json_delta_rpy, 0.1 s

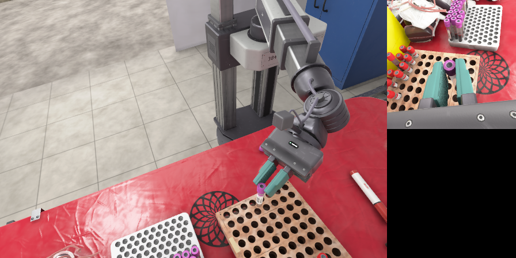R 633 -373 151, 31 -86 -40, -94 -34 0, 15. Camera 817 -530 561, -67 14 -72, 34 93 -13

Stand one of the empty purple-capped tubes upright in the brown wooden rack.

{"arm": {"position": {"x": 0.0, "y": 0.0, "z": -6.5}, "grip": 0.00}}
